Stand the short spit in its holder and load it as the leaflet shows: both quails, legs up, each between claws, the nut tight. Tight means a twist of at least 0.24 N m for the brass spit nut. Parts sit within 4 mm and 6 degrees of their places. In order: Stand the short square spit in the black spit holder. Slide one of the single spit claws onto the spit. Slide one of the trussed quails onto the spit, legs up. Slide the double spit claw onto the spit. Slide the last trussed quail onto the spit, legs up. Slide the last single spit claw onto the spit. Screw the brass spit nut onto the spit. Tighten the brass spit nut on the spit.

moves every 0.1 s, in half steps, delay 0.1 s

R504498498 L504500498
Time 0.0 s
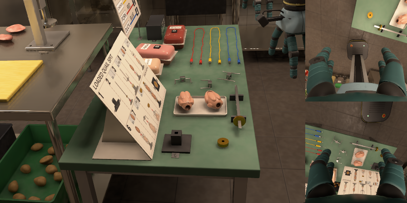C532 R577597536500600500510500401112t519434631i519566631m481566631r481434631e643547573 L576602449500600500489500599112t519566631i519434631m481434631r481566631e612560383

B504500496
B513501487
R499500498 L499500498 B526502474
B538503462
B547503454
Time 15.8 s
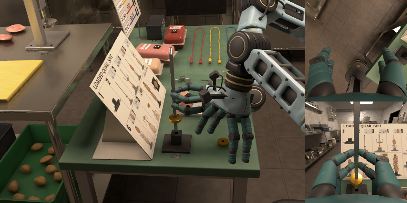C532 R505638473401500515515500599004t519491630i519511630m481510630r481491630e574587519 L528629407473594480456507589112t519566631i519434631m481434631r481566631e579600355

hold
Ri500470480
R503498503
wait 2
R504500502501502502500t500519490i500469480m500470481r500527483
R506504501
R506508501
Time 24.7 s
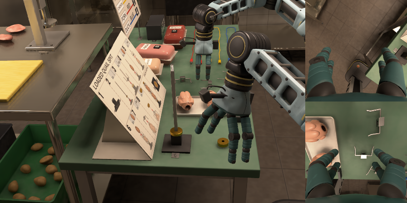C532 R535661558497600499513502599081t519451631i519549631m481549631r481451631e607601588 L528629408473594480456507589112t519566631i519434631m481434631r481566631e579600355

hold
hold
hold
hold
hold
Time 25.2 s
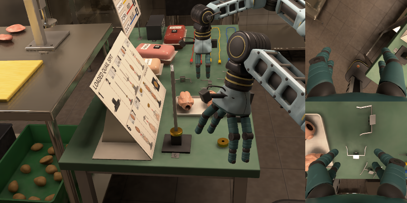C532 R536662563500600500513500599081t519451631i519549631m481549631r481451631e608602588 L528629407473594479456507589112t519566631i519434631m481434631r481566631e579600355

hold
R500498497
hold
R500498497
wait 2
R503518497
R503536497e497524505
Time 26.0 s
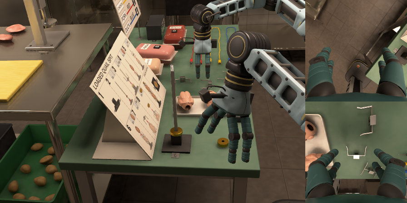C532 R536662563500600500513500599081t519451631i519549631m481549631r481451631e608602588 L528629407473594479456507589112t519566631i519434631m481434631r481566631e579600355

R504552499500502500500
R504558499
R504554499
R503550497
R502540499
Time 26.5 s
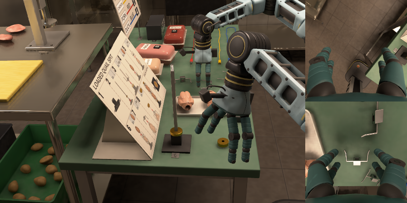C532 R536673562500600500514500599081t519451631i519549631m481549631r481451631e607607589 L528629408473594479456507589112t519566631i519434631m481434631r481566631e579600355

R502532499
hold
R503508500
hold
hold
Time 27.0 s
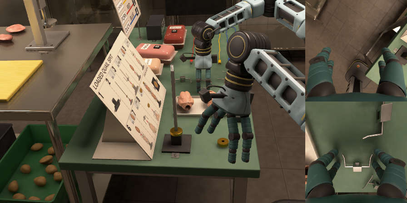C532 R536678562500600500514500599081t519451631i519549631m481549631r481451631e606609589 L528629407473594479456507589112t519566631i519434631m481434631r481566631e579600355

hold
R503500503
R504500505
hold
hold
hold
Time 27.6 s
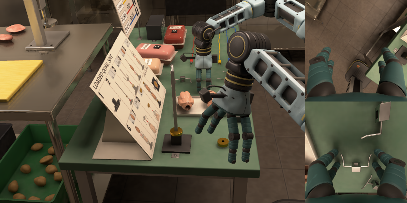C532 R536678563500600500514500599081t519451631i519549631m481549631r481451631e607609589 L528629408473594479456507589112t519566631i519434631m481434631r481566631e579600355

hold
Rm500493501r500507501
hold
Rm500493501r500507501
Rm500493500r500507500
Rm500494500r500506500
Rm500495500r500505500
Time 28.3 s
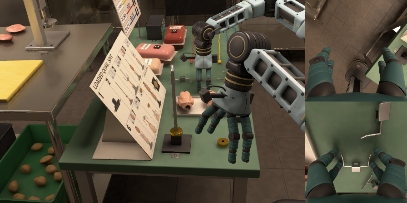C532 R536678563500600500514500599081t519451631i519549631m481541632r481459632e607609589 L528629407473594479456507589112t519566631i519434631m481434631r481566631e579600355

Rm500493500r500507500
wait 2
R502466499
R501434492501500504500
R496398470502500519500
R492382445504500533500e524468501
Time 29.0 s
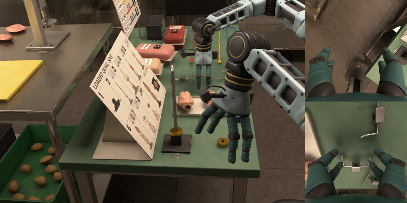C532 R536672562499600500514500599081t519451631i519549631m481540632r481460632e607608590 L528629408473594479456507589112t519566631i519434631m481434631r481566631e579600355

R486376419508502548500e520462496
R481378400508502555500e512460493
R478384387509500559500e502456486
R477388382509500562500
R477388382509500562500
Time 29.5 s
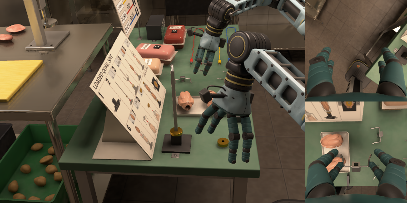C532 R532647545464593506515499599081t519451631i519549631m481540632r481460632e611601589 L528629407473594479456507589112t519566631i519434631m481434631r481566631e579600355

R477388382507500563500
R476388381507498563500
R476390381507498563500e462428441
R476390381507498563500e461424429
R476392381507498563500e459426417
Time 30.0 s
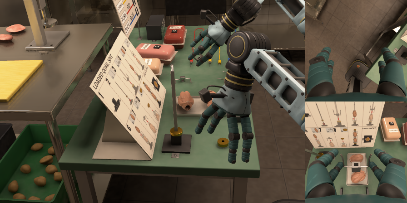C532 R525624521428568512516499599081t519451631i519549631m481540632r481460632e606588581 L528629407473594479456507589112t519566631i519434631m481434631r481566631e579600355

R476392381509498565500e459432407
R473394380509498565500e457436396
R465402377510498564500
R457418373509498562500
R444446376509500559500
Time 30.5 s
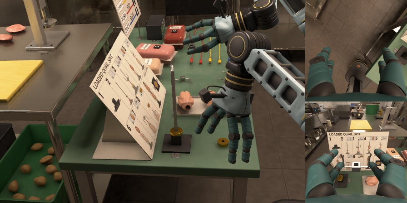C532 R518601496406529515515500599081t519451631i519549631m481540632r481460632e597574561 L528629407473594479456507589112t519566631i519434631m481434631r481566631e579600355

R437474384507498553500
R438496404505498537500
R448506426502498522500
R468508457
R485504481501500504500
